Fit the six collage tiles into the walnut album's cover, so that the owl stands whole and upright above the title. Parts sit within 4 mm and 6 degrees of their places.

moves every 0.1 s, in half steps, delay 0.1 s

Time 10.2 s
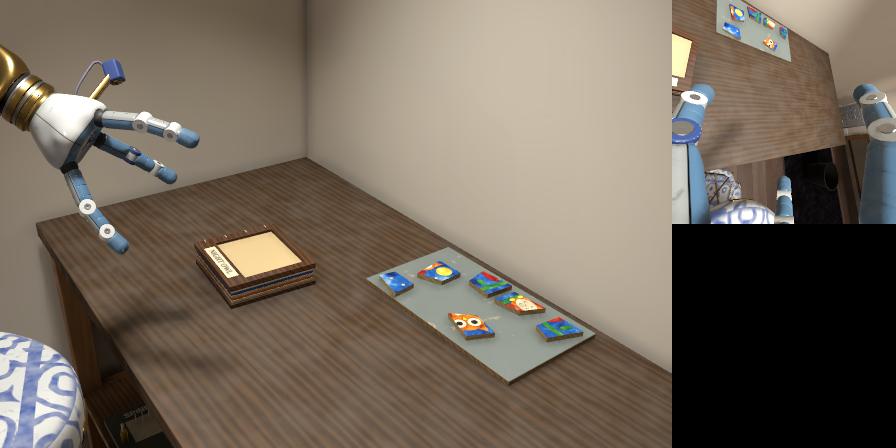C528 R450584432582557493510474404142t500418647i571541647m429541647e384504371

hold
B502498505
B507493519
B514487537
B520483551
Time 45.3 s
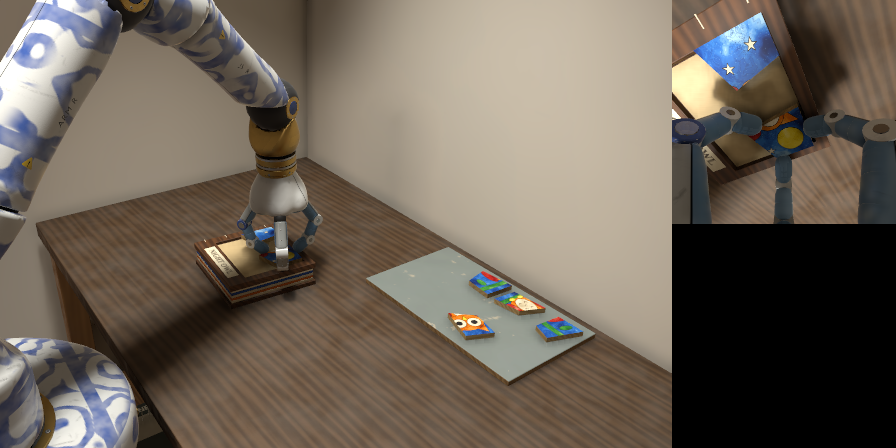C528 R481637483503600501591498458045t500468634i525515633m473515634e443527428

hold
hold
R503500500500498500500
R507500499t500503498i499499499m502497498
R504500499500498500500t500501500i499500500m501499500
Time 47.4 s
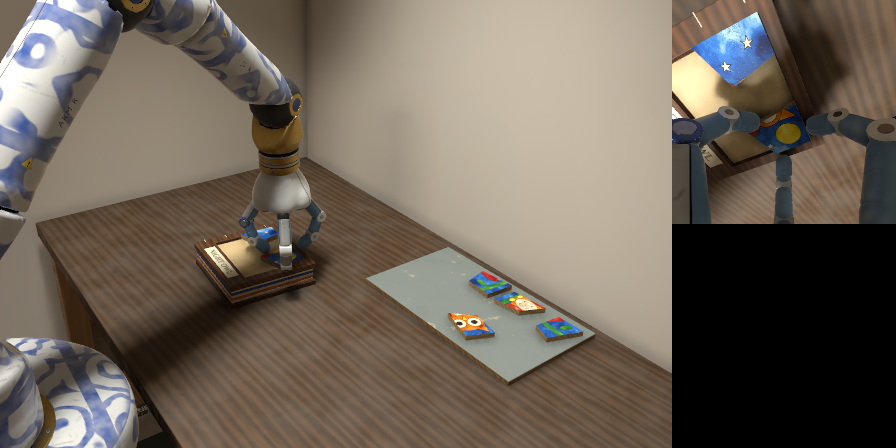C528 R482635482503600501591498459053t500466637i527516633m468519639e443526428

R499476499i503502503m502498497
R500484500
hold
Ri501500501
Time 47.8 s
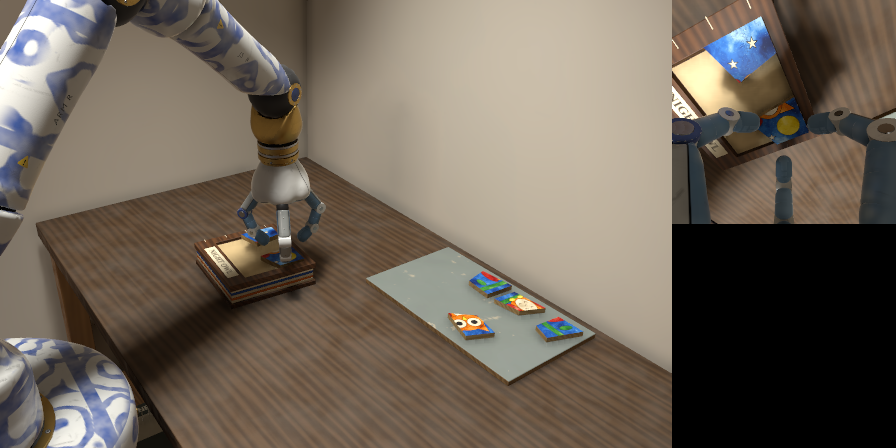C528 R482632482503600501591498459053t500466637i530518636m470517637e442525426

hold
R501498499501500499500
R510486493509498495500
R522474485517498486500
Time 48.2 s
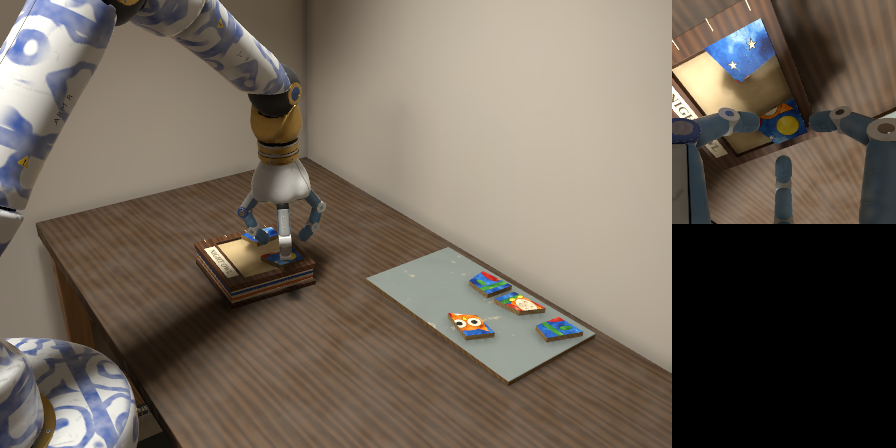C528 R483631482504600502591497460053t500466637i530518636m470517637e442525426

R540468473528496474500
R558466465535494464500
R575468454535494459500
R585476450529496461500
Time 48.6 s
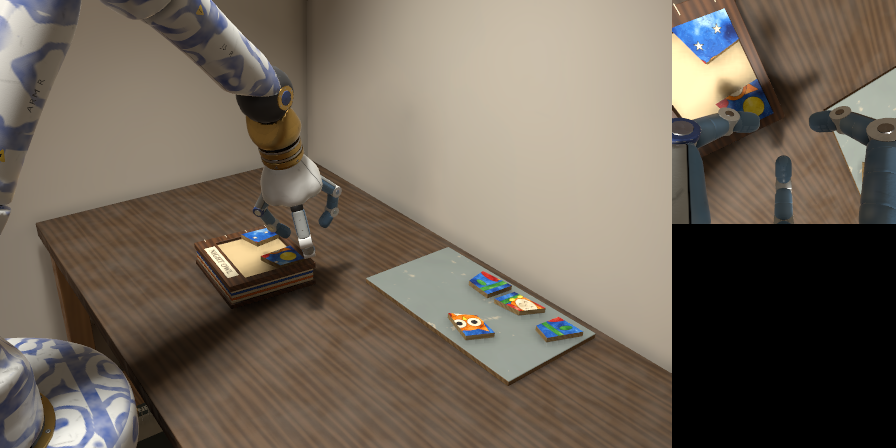C528 R493625477523594523591487461053t500466637i530517636m470517637e438517416

R592484449515496469500
R596490447501496480500
R596500450493496487500
R598506449490496493500
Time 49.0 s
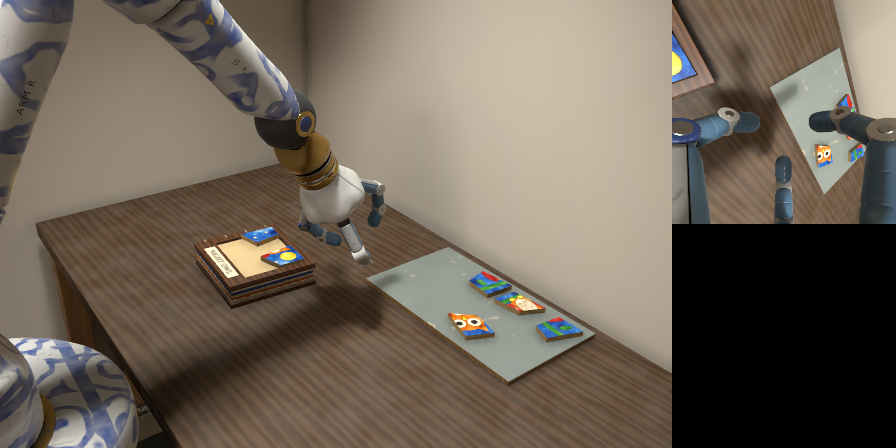C528 R512622466539586532589473463053t500466637i530517636m470517637e441514408

R596512450486496500500
R595518452480496508500
R595528454472496523500
R592536457469496537500
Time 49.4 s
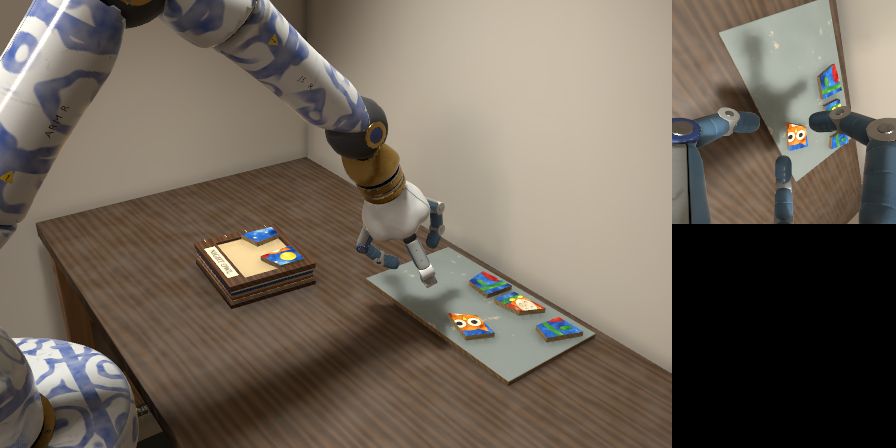C528 R533625456535591522591472470053t500466637i530517636m470517637e454520405

R579542464471496542500
R560544471475494540500
R539540480482496531500
R523530489490498518500
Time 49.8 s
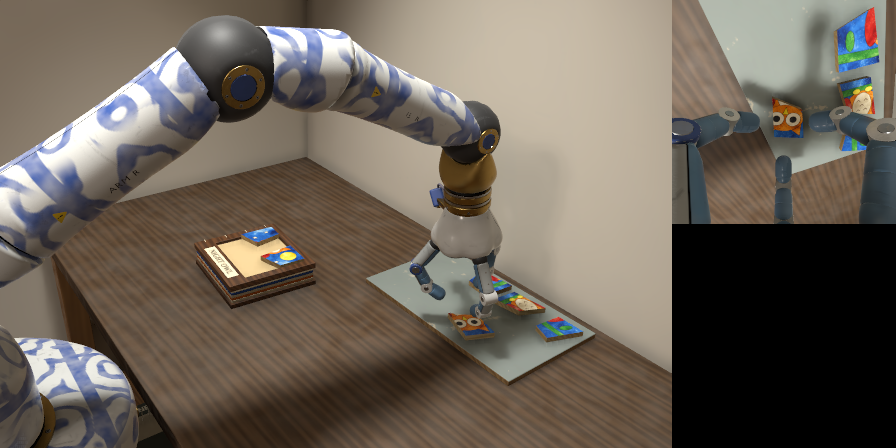C528 R547634448505600503597496477053t500466637i530517636m470517637e475542408

R510516496
hold
R501498499
hold
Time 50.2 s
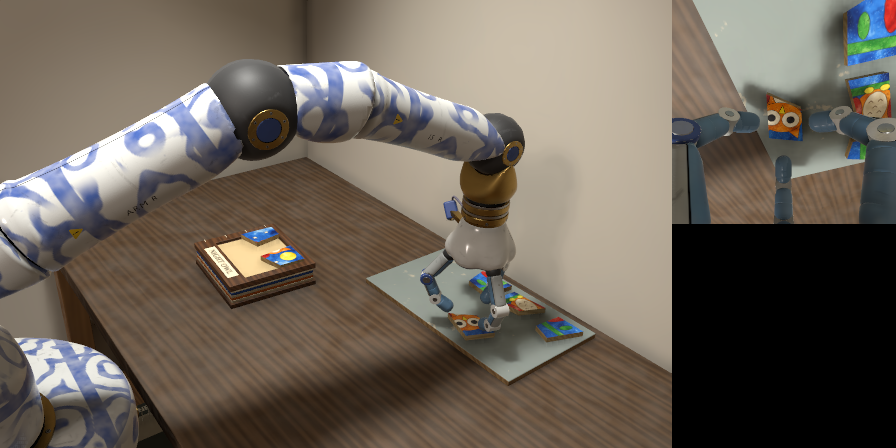C528 R549637447500600500598500478053t500466637i530517636m470517637e480553411

hold
hold
R499510499
R499522499500498500500
R500528500
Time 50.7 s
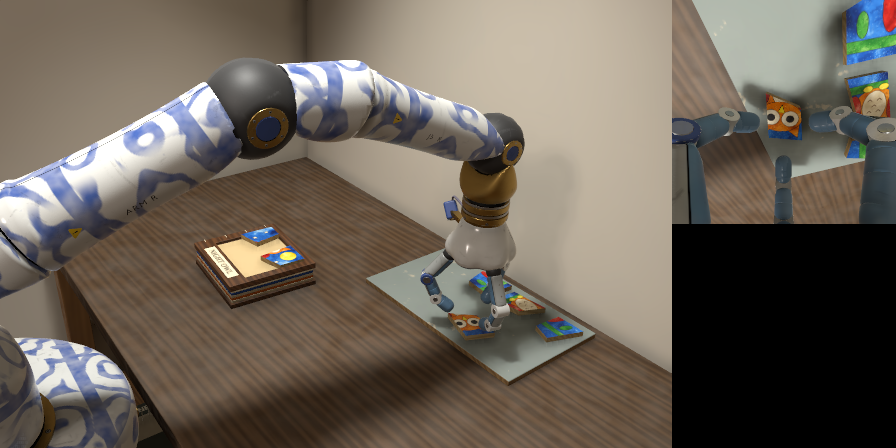C528 R549637447500600500598500478053t500466637i530517636m470517637e480552410

R500528500t500501498i498499497m502499497
R500522500t500502498i498499499m502500499
R500512500t500504498i495497498m505498498
R499504501500500500500t500502498i498499498m501500498
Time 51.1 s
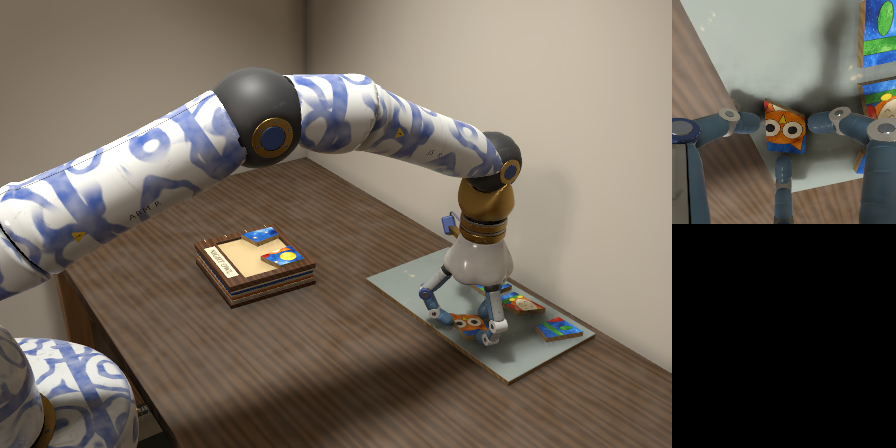C528 R549643447500600500598500479051t500467635i529517635m471516635e481555411

Rt500500501i498499499m502499499
R500500500t500498500i500500498m499500498
Ri498499499m500500499
Rt500503498i495497498m504498498
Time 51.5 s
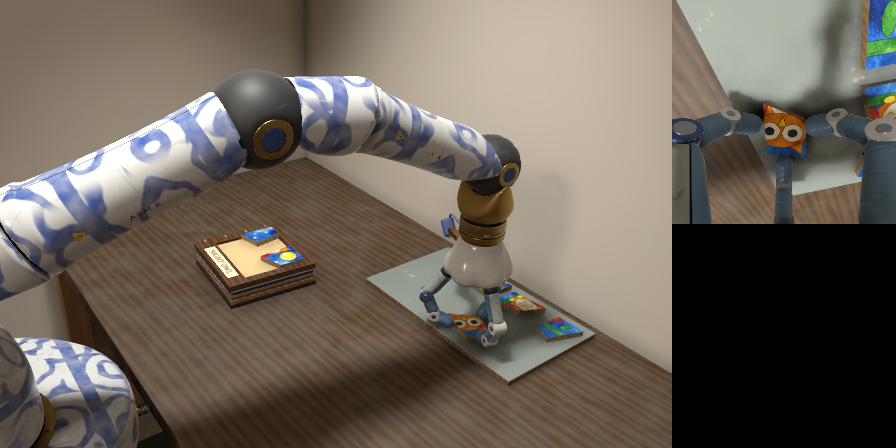C528 R549644447500600500598500479046t500468635i526515633m473516633e481555411

R500500500t500500499i499500500m501500500
Rt500503499i497499499m504498499
Rt500504498i496498498m505497498
hold
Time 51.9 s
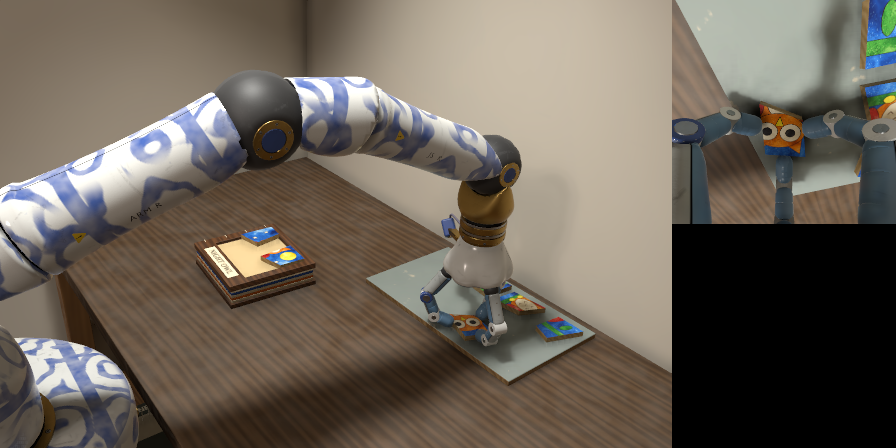C528 R549644447500600500598500479043t500469633i524514632m475515632e481555411

R499496499t500504498i495497498
R499490499
R500480500i495496498
R500474500
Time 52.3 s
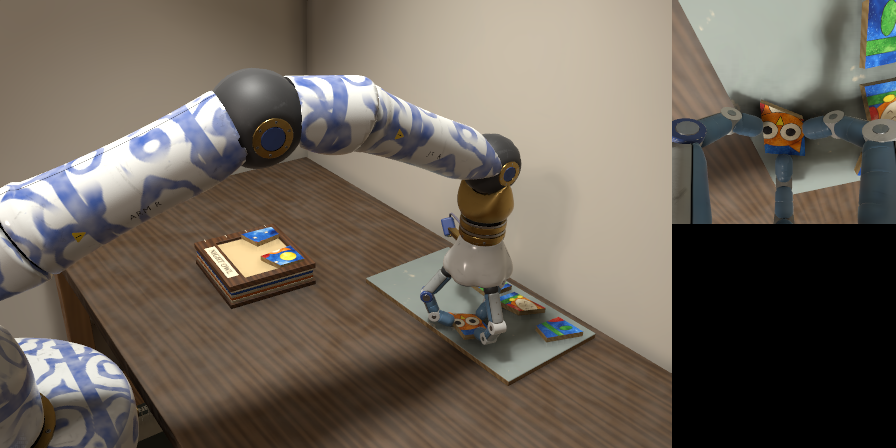C528 R549643447500600500598500479041t500469633i523515632m477513632e481555411

R500482500
hold
hold
R491486505500492500500
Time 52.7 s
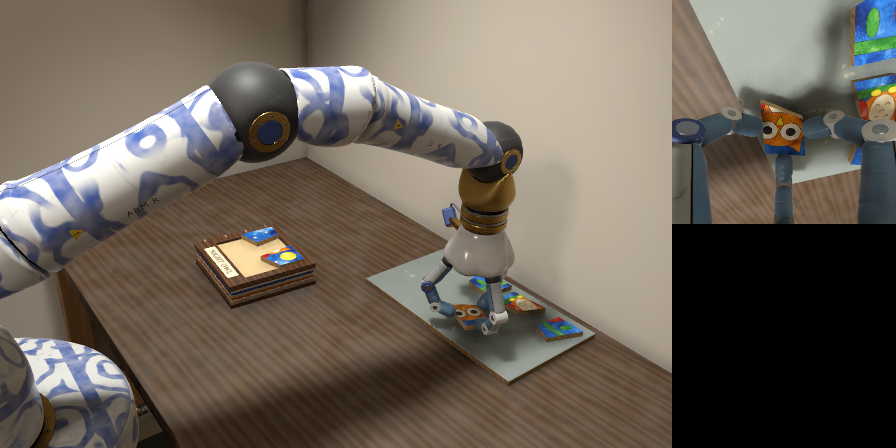C528 R549639447500600500598500479041t500469633i523514632m477513632e480553411

R481470512500482500500
R464456523500470500500
R447452534500458500500
R431454543500448500500i496495497m503499499
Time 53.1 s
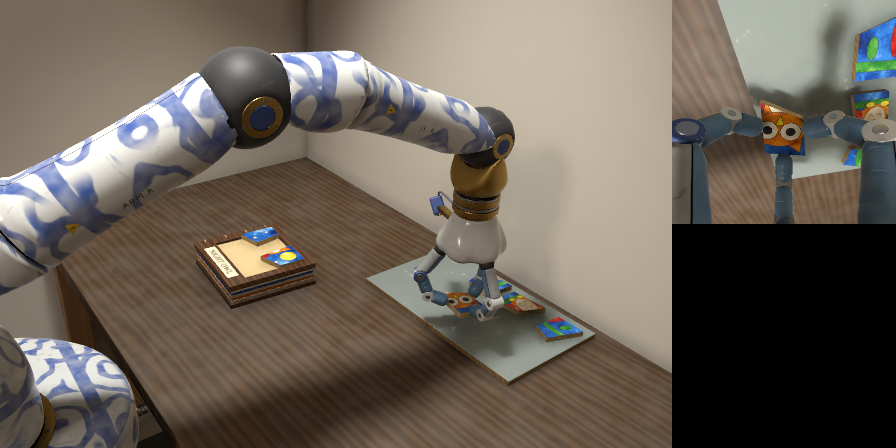C528 R545634449500600500600500491041t500469633i523514632m477513632e478548411

R421458550500442500500
R417468551500440500500
R414476554500438500500e470464501
R411482557501438501500
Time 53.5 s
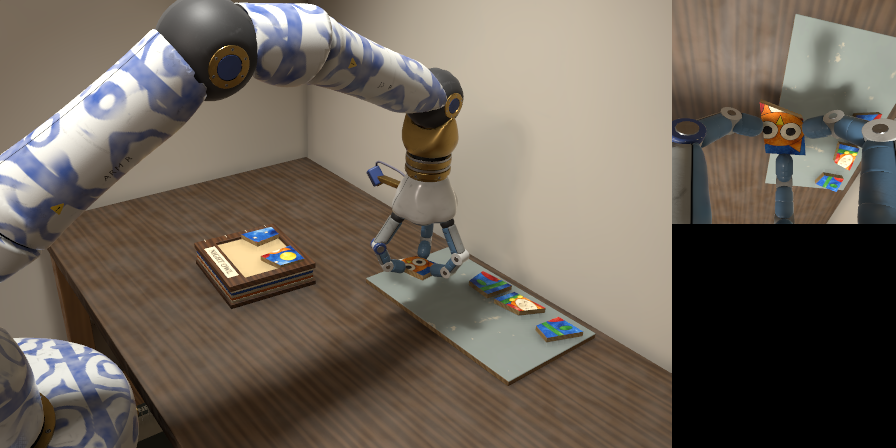C528 R529626459500600501595499532041t500469633i524514632m477514632e469537411

R412486556501438501500
R409492556500436500500
R411498554500438500500
R409502556501438501500
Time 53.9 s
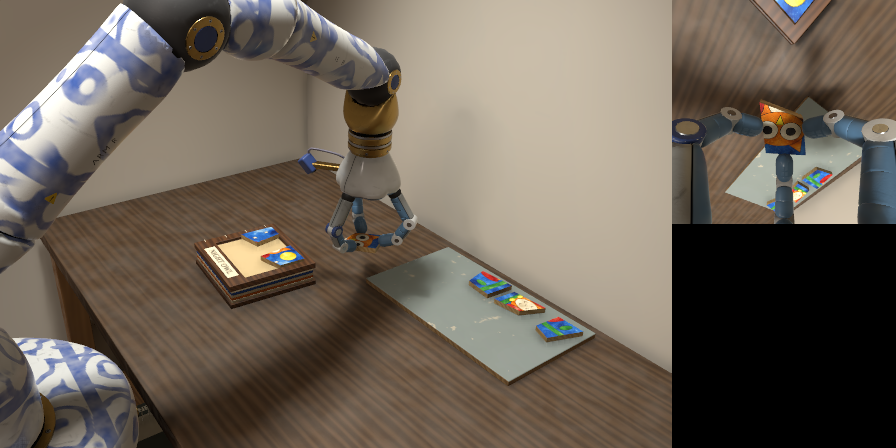C528 R510623471500600501570499572041t500469633i524514632m477514632e463531412

R411506557503438500500
R412514556503436500500
R414522551501436499500
R425526546501444499500
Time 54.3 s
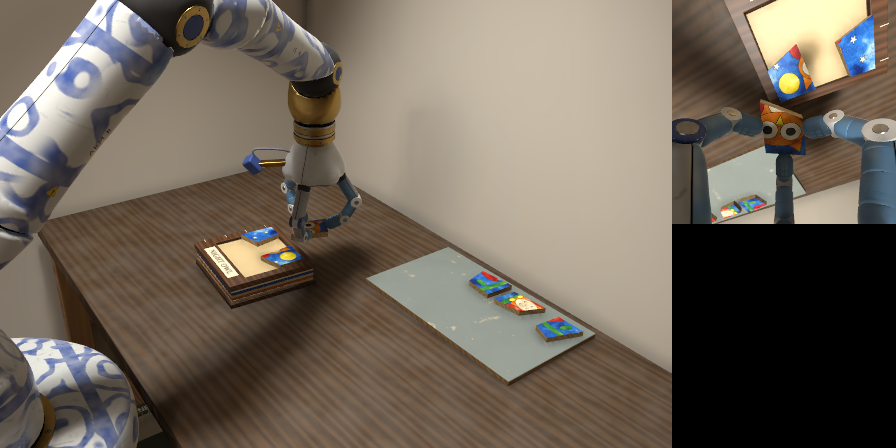C528 R491625483499600502529499596041t500469633i524514632m477514632e459530417

R438528537500454500500i495495496
R458528526501466501500
R474522516503478500500
R487512507
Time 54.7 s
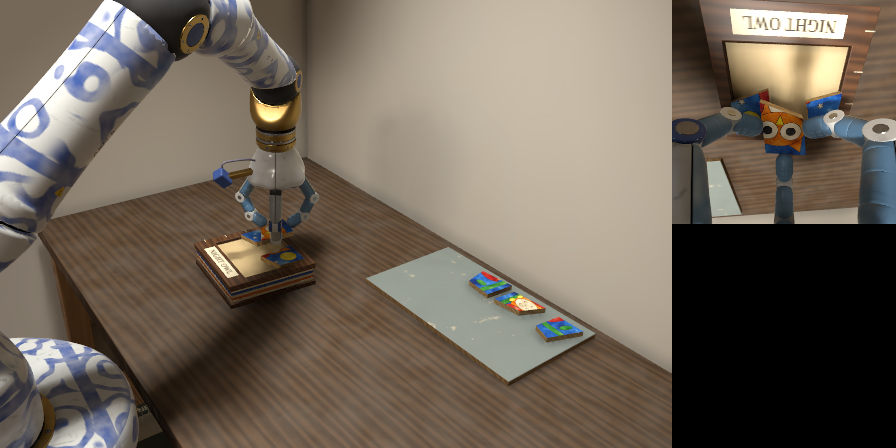C528 R479631491499600501494499600041t500469633i524514632m477514632e458532422

R496504501500498500500
hold
hold
Rm502500500
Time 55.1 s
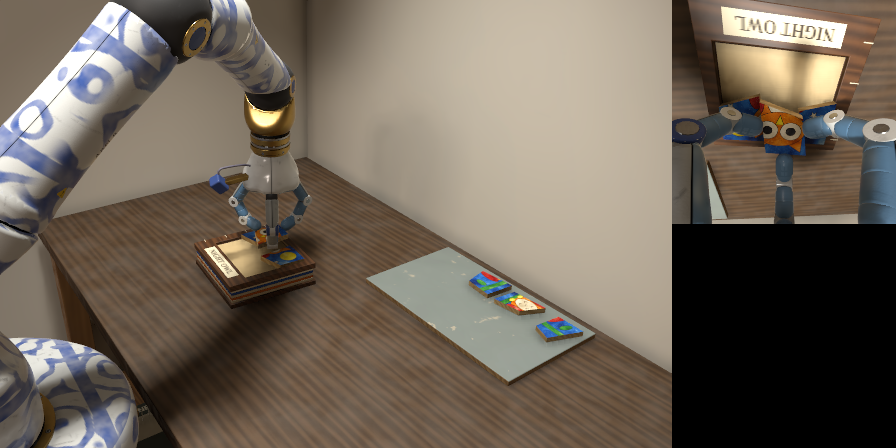C528 R477633492499600502490498599041t500469633i524514632m477514632e458533423

hold
R501500499
R501504499497500497500
R501510499496500496500
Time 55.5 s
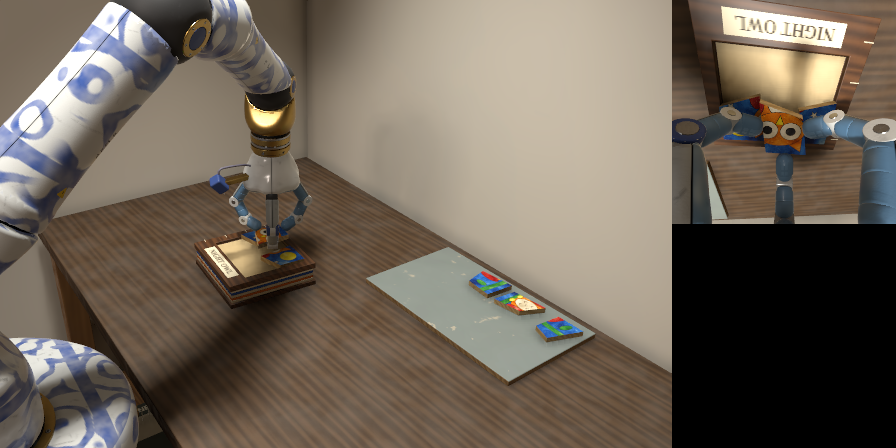C528 R477633492499600502490498599041t500469633i524514632m477514632e458533423

R501514499
R501514499
R500514500
R500510500
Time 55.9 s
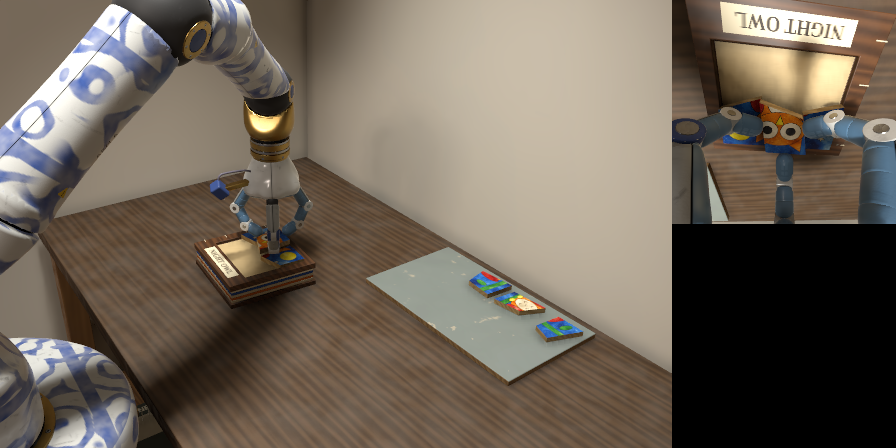C528 R478635492501600500490500600041t500469633i524514632m477514632e458534424

R500508500
hold
R499502499
hold
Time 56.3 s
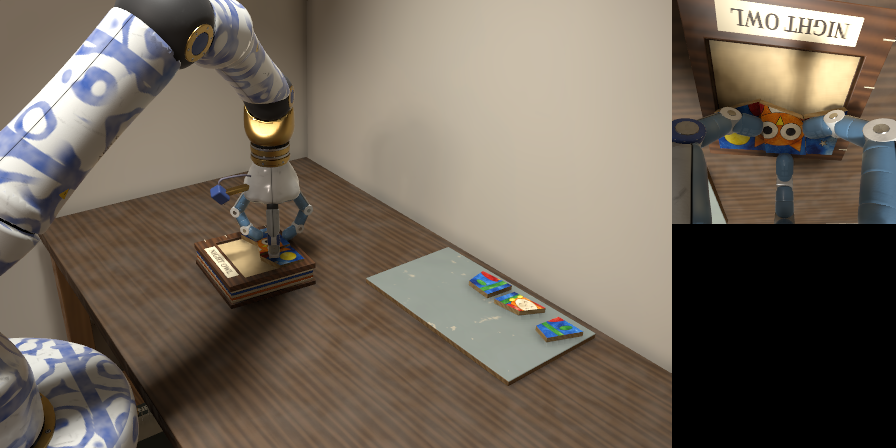C528 R478637492501600500490500600041t500469633i524514632m478514632e458535425

hold
hold
R501500501
R503500503t500502499i497496498m501499499
Rt500501500i499499500m501500500
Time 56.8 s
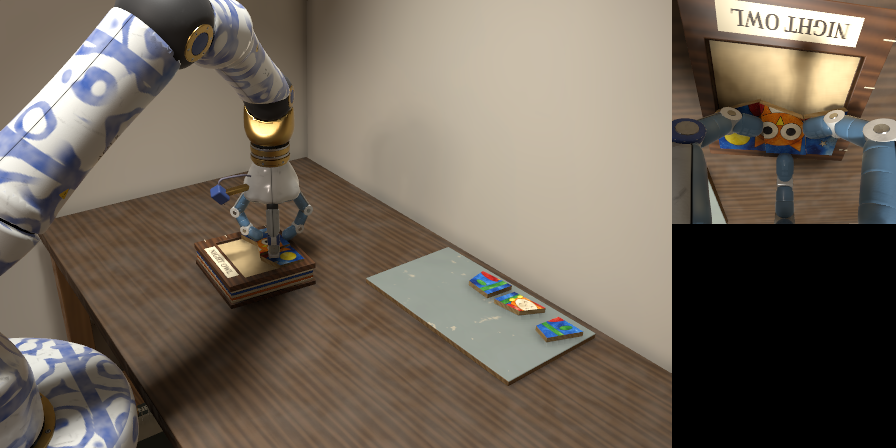C528 R478637492501600500490500599041t500469632i524514632m478514632e458535425

Rt500500501i501500500m499500500
R500498500t500499501i501501500m499501500
Rt500498502m498501500
R500498500i501501500m499501500
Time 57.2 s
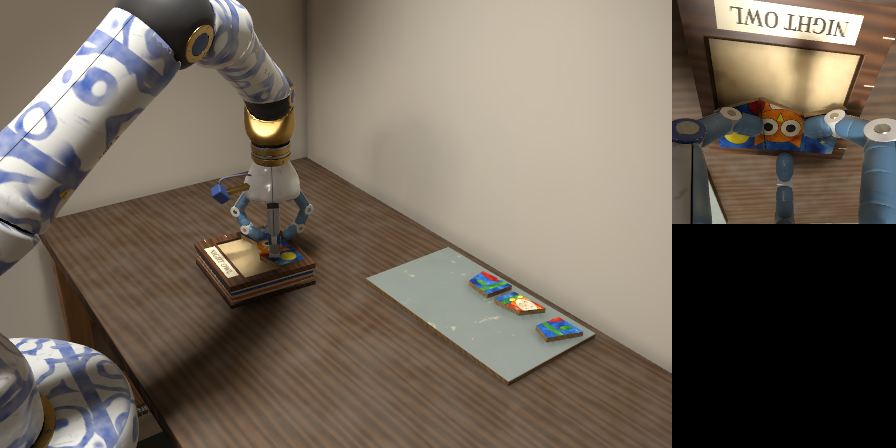C528 R478637492501600500490500600042t500469633i525515632m477514632e458535425

R500496500
R500494500
R500488500t500500499i502501500m498501500
R500480500m496501500
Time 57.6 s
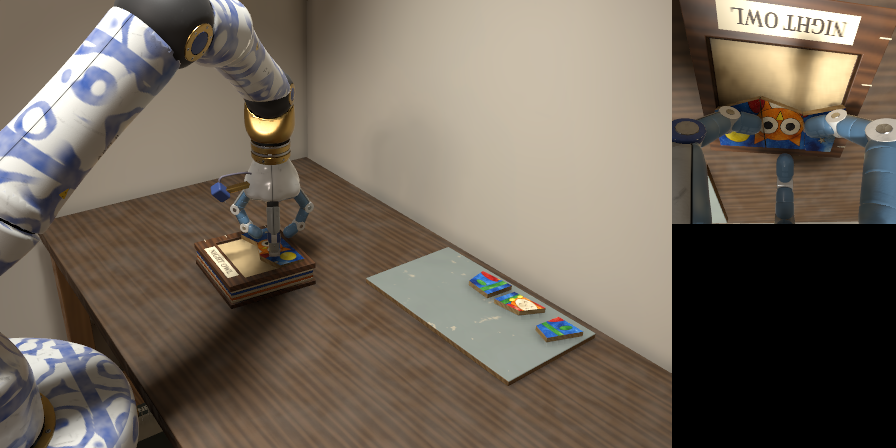C528 R478636492501600500490500600044t500468634i526515632m476515632e458535425

R500476500t500501498
R500482500
hold
hold
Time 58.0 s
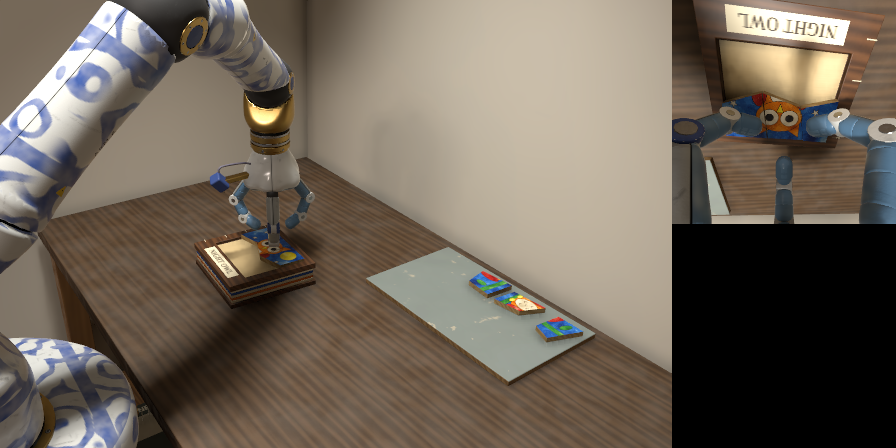C528 R478632492501600500490500600047t500469632i527516632m473516632e457533424

Rt500499500
R504498499500502500500t500498502i503501503m498501503
R516492493501512499500t500497503
R529484487503522494500i502501503
R549478476504536493500
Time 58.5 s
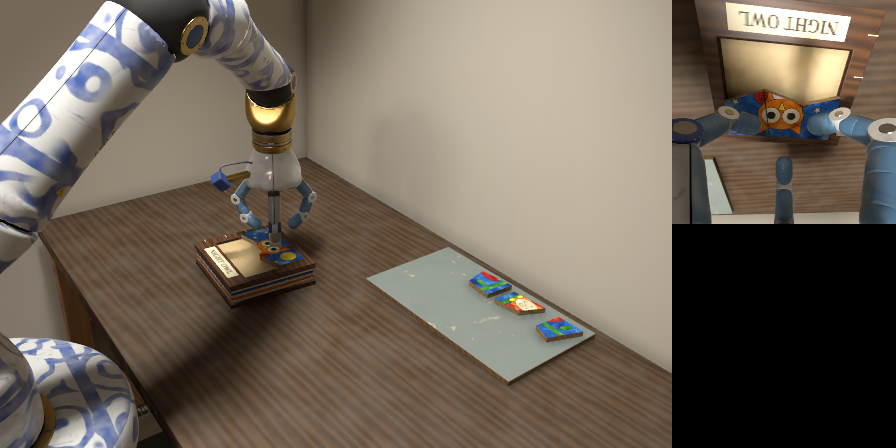C528 R479631492501600500494500600051t500467634i529517634m471517634e457532423

R567476469506548492500e504484475
R586478463509556492500
R593482459510560490500
R595486457510560490500
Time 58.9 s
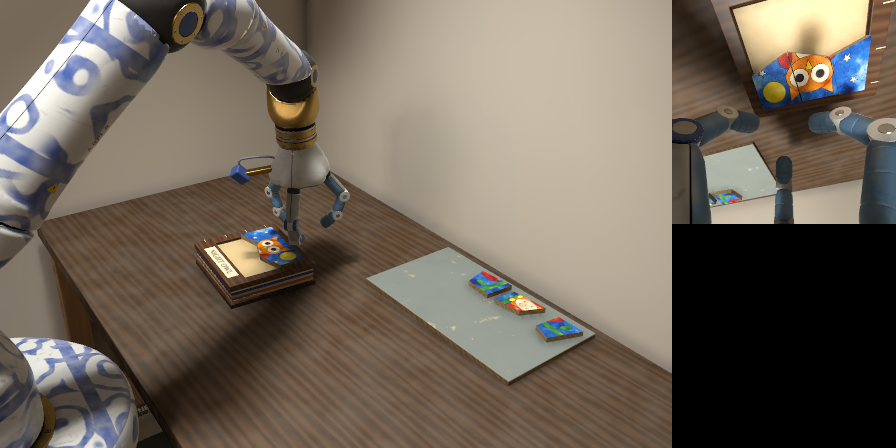C528 R493627486508600504526494596053t500466635i530517635m470517635e457529418

R596490456512560492500
R596492456514558492500
R596494456516558491500
R596498456517558492500
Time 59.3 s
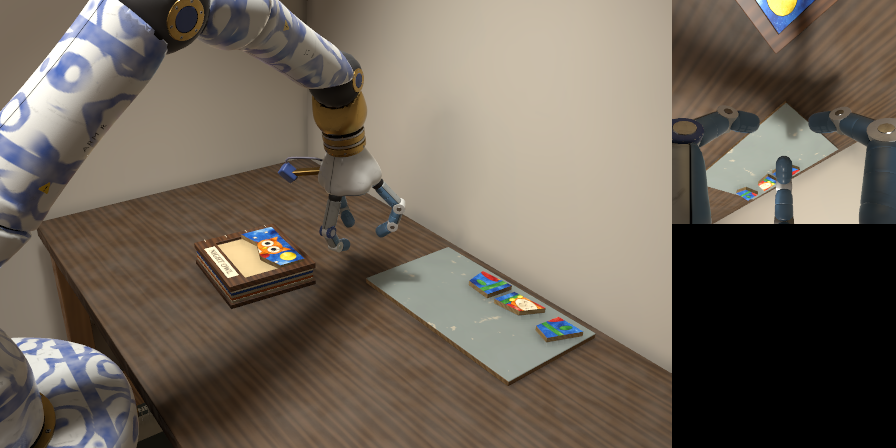C528 R513624477517598507564484575053t500466635i530517636m470517635e459528414

R596500456519558493500
R596502456519556493500
R597504455520556495500
R596506456523556495500
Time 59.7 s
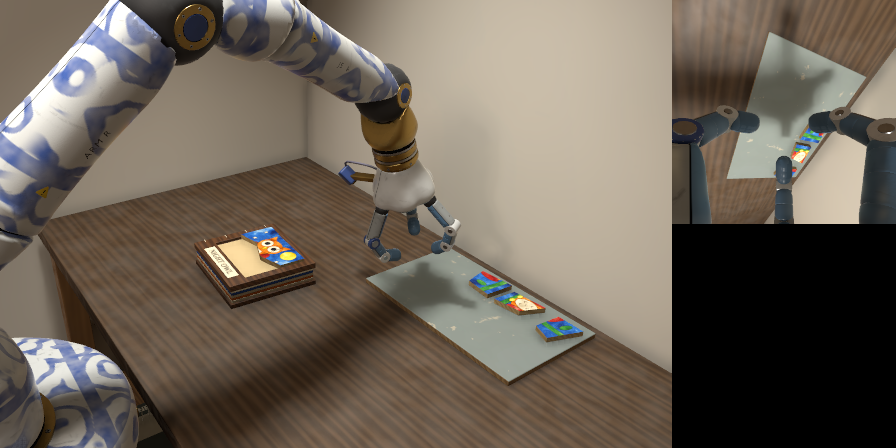C528 R534624467526596511588472538053t500466635i530517636m470517635e463530412

R595510454524558494500
R595512454526556495500
R593514456526554495500
R593520456527554496500
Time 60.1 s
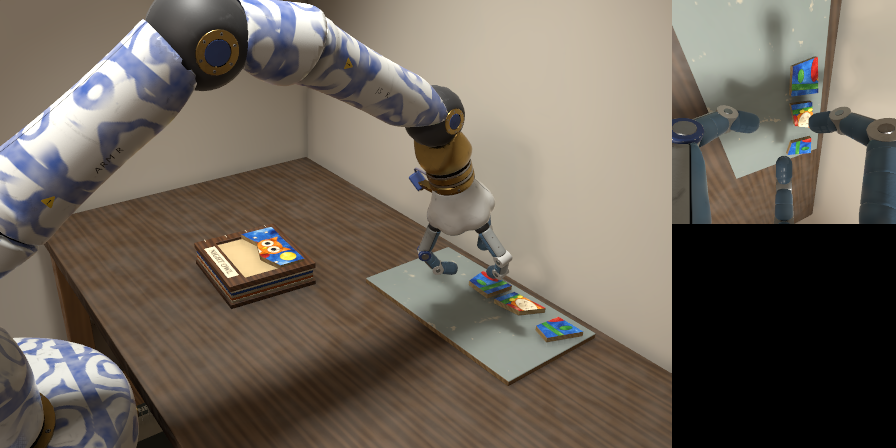C528 R554626458534593514594466493053t500466635i530517636m470517635e470536410

R590524459528554498500
R582530461528550498500
R566530468524542496500
R546528479518530496500
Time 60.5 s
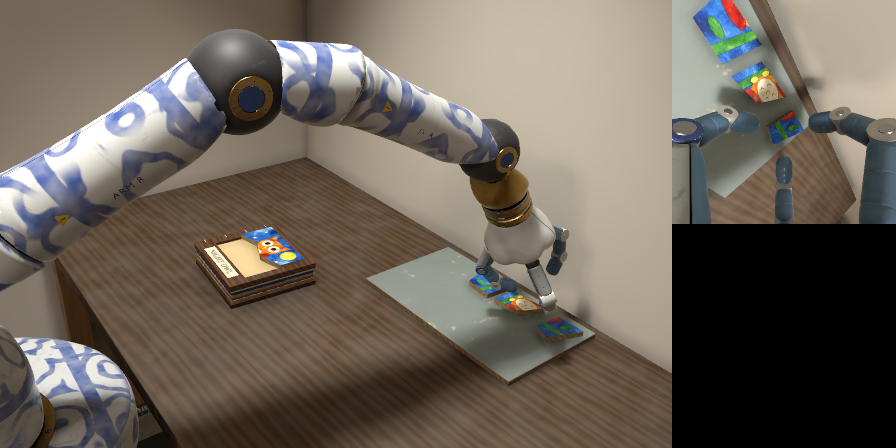C528 R573631449542589517583471452053t500466635i530517636m470517635e478546408

R527522488511518497500
R513512496507510499500
hold
hold
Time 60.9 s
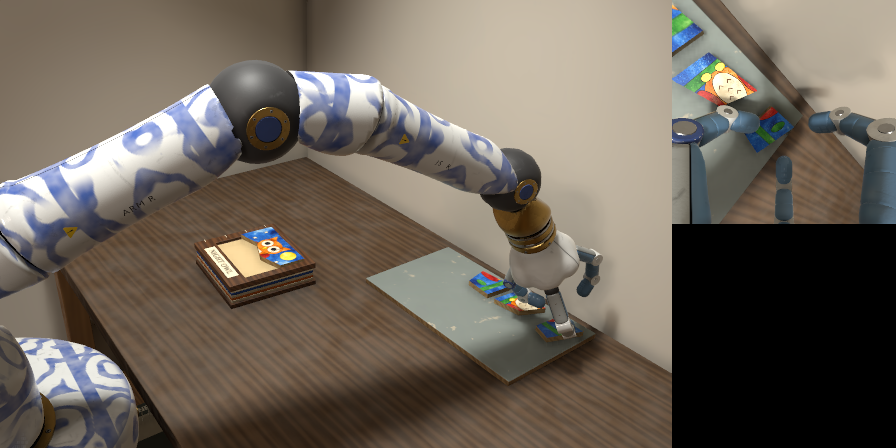C528 R580635446546587519573475436053t500466635i530517636m470517635e481552407

hold
R506514503
R511526506
R508528506
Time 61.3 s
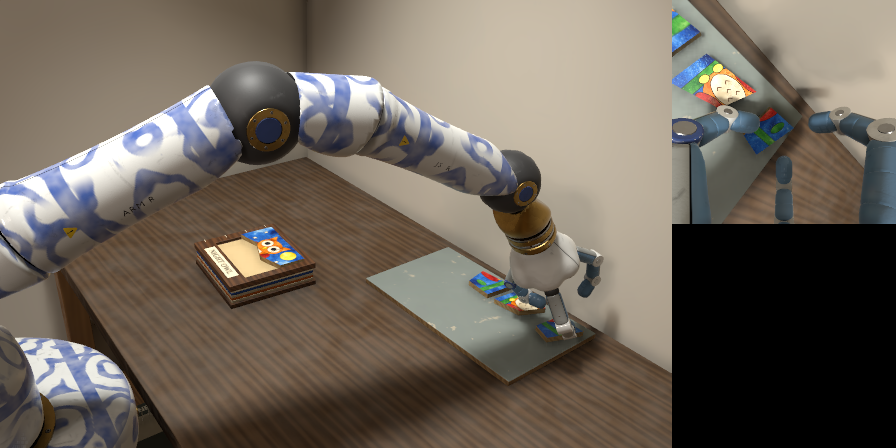C528 R581636446546587519573475436053t500466635i530517636m470517635e482553407

R503520503t500503497i498498497m502499497
R500514500t500504498i497498499m503498499
R500510500t500505498i495497499m505497499
R500508500t500501500i500501500m499500500
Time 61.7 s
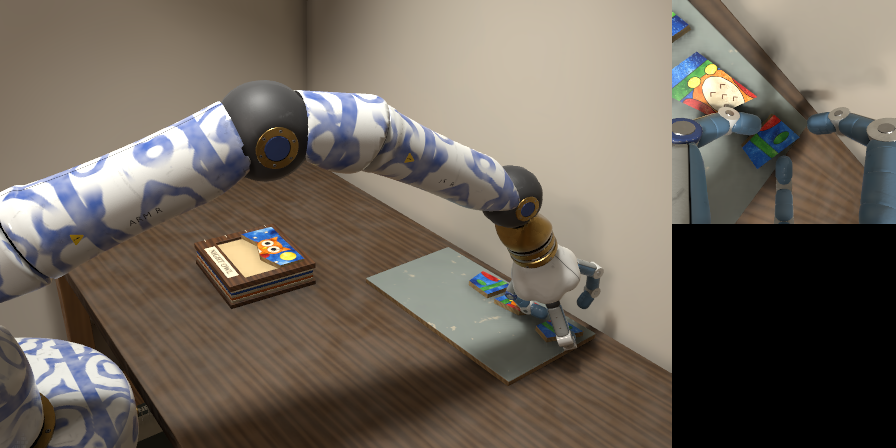C528 R582641447546587519573475436048t500468633i528516634m472516634e483557408

R499506499i498499499m502499499
Rt500498500i498499499m502499499
R499502499t500502499
Rt500500499i497498498m503499498
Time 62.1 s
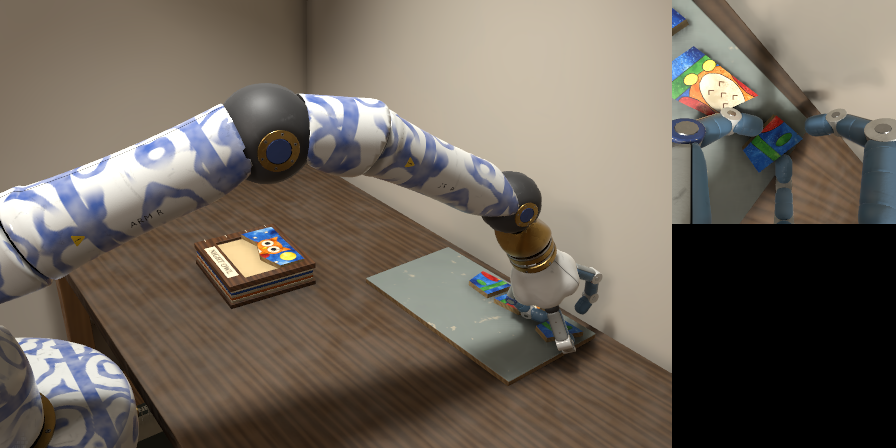C528 R582643447546587519573475436044t500469633i526515633m474515633e483558408

Rt500503498i495497497m505497497
Rt500502500i497498500m503498500
hold
Rt500502500i500500501m500499500
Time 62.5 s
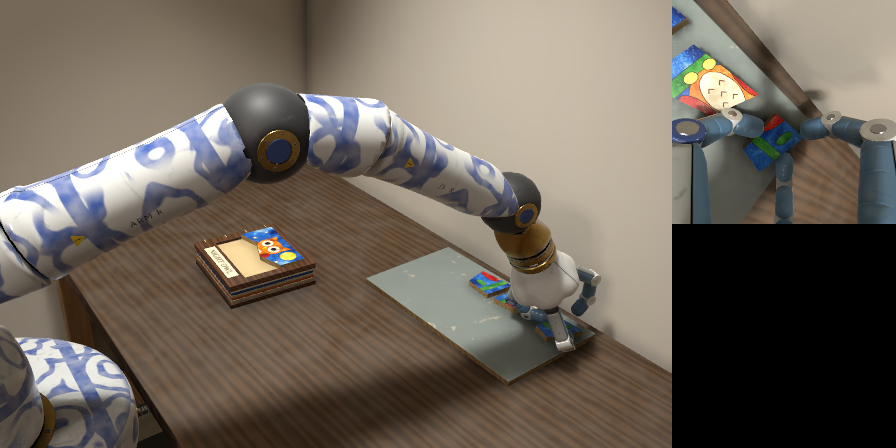C528 R582643447546587519573475436038t500470632i521513631m478514632e483558408

Rt500504499i497498498m503497498
Rt500505498i496498497m504497497
R493500498t500506498i495497497m506496497
R485498495i497498499m506495497
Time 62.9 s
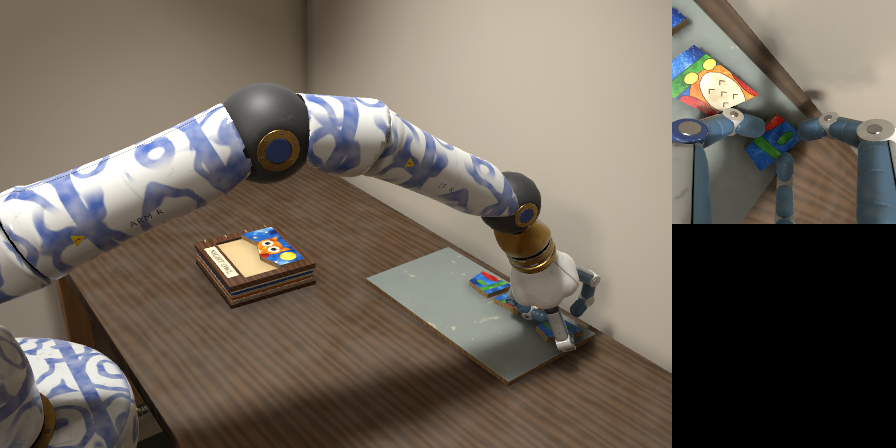C528 R582643447546587519573475436036t500472633i519511631m478514632e483558408

R472498491
R458498485m504493497
R450498482500498500500
R447498482t500504498i501501501m502494498
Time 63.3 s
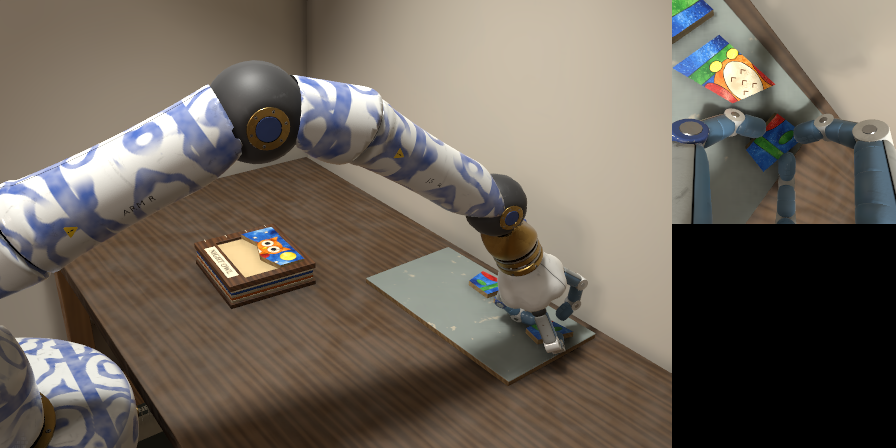C528 R576643445546586519573475436032t500472633i517509630m479515632e481551407

R448500483i502501501m501494498
R448500483t500503499i503502502m501495499
R454500483t500502499m501496499
R465500486i502501501m501496499
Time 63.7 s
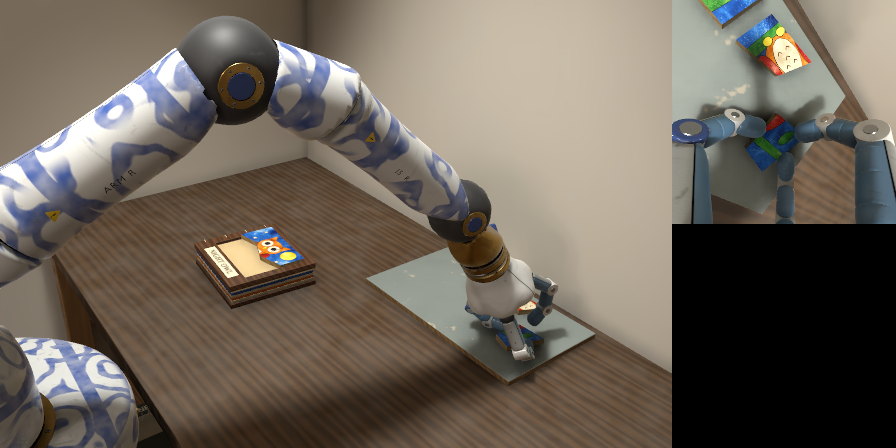C528 R565643441547586520573475437034t500472633i518510631m478515632e475541405

R479502492t500501500i501500500m501498500
Rt500501500i499499499m501500500
R497500500t500499500i499500499m500501500
Rt500498500i500501500m498501500
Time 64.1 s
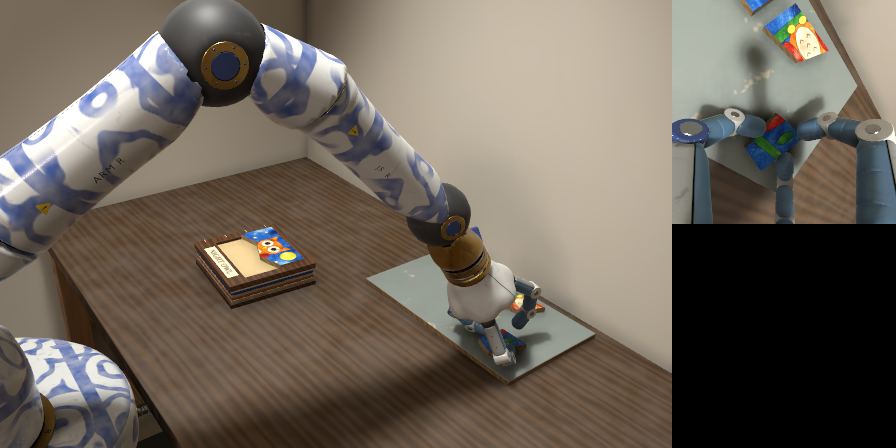C528 R559643439546586520573475437035t500472633i519511631m478515633e473537404

Rt500497500i502501500m497501500
Rt500496500i503502500m497502500
Rt500496500i508504501m496502501
Rt500498500m497501500
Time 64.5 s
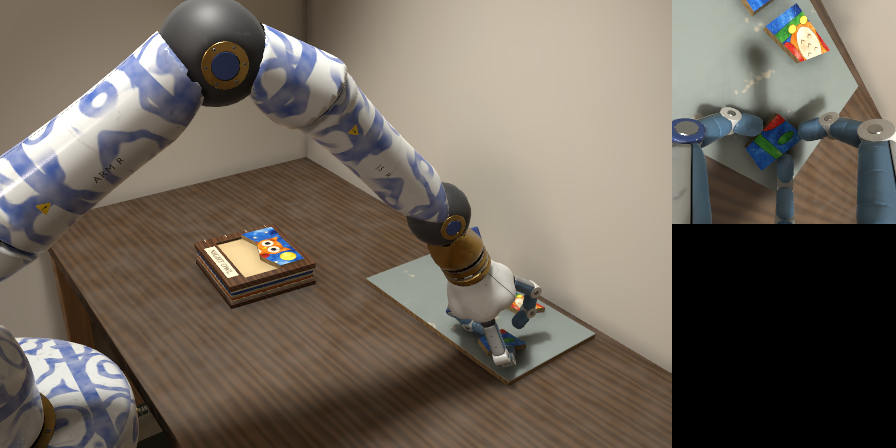C528 R559643439546587520573475437041t500468633i521512631m475516633e473537404

Ri506503502
hold
hold
hold
R503496500m499499500
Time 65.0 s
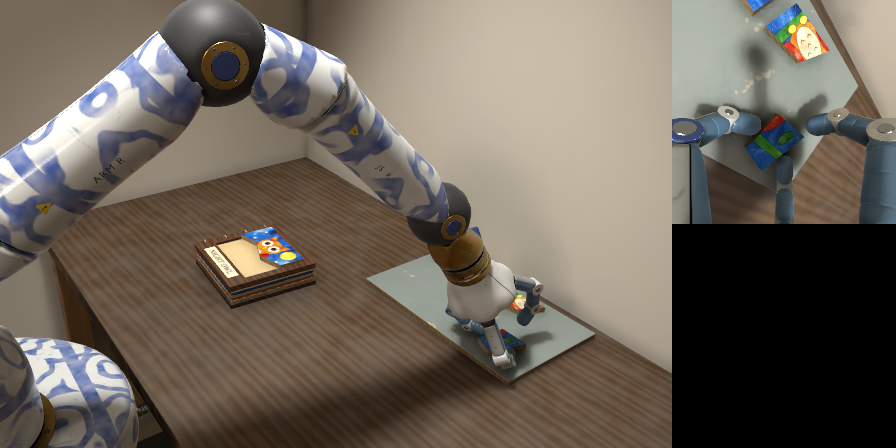C528 R559643439546587520573475437049t500467633i528516633m472517633e473537404

R503494500
R500492500
R500488500
R500482500
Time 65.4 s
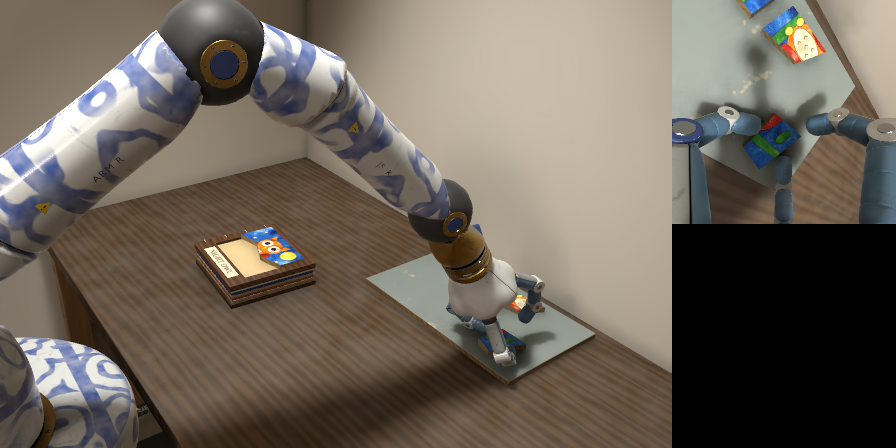C528 R560641439546587520573475437049t500467633i528516633m472516633e473537404

R500476500
R499478499
R500488500
hold
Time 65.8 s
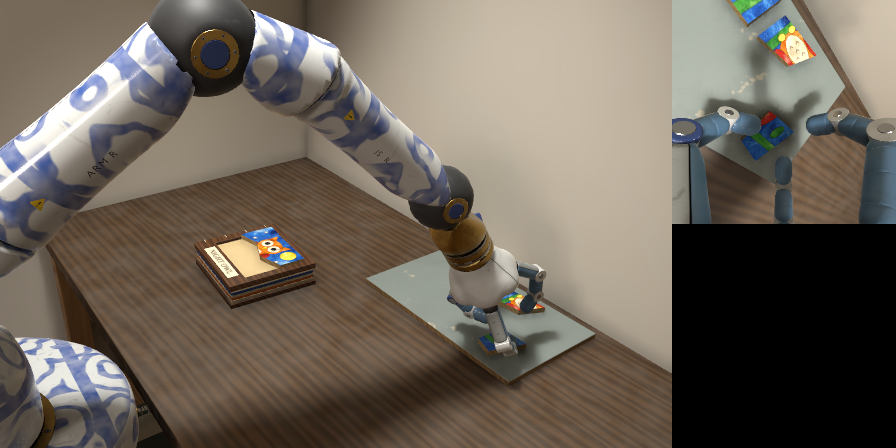C528 R560637439546587520573475437049t500467633i528516633m472516633e471535403

hold
hold
R499498499495500510500e506506497
R497496500490498521500
